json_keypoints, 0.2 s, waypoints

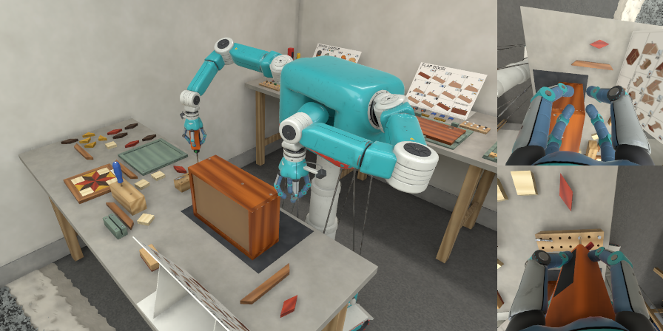R 373 -493 196, -1 0 -100, -81 58 1, 35, tips 0 -23 122, 24 0 122, 0 25 123, -24 0 122. L 384 242 350, 1 0 -100, 46 89 1, 30, tips 0 22 123, 21 0 123, 0 -21 123, -21 0 123. Base. Camera 922 893 967, -44 -73 -52, -85 53 -2
{"right": {"points": [374.3, -492.8, 315.9, 395.0, -509.0, 195.6, 350.5, -477.2, 196.1], "thumb": [0.0, -23.3, 121.7], "index": [23.9, 0.0, 122.2], "middle": [0.0, 24.8, 122.6], "ring": [-24.2, 0.0, 122.3]}, "left": {"points": [382.6, 241.6, 470.3, 395.0, 263.8, 350.4, 372.4, 219.7, 350.2], "thumb": [0.0, 21.5, 122.9], "index": [21.3, 0.0, 123.4], "middle": [0.0, -21.4, 122.9], "ring": [-21.4, 0.0, 123.3]}, "base": [0.0, 0.0, 0.000]}

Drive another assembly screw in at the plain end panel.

{"right": {"points": [376.7, -489.9, 315.6, 391.6, -502.2, 195.5, 359.2, -479.0, 195.7], "thumb": [0.0, 9.3, 98.5], "index": [-20.1, 2.0, 83.5], "middle": [-1.0, -21.1, 82.8], "ring": [20.6, 2.0, 83.6]}, "left": {"points": [383.1, 241.4, 469.8, 395.4, 263.6, 350.0, 372.8, 219.5, 349.7], "thumb": [0.0, 21.6, 122.9], "index": [21.4, 0.0, 123.4], "middle": [0.0, -21.1, 123.0], "ring": [-21.5, 0.0, 123.3]}, "base": [-0.1, 0.0, 0.000]}
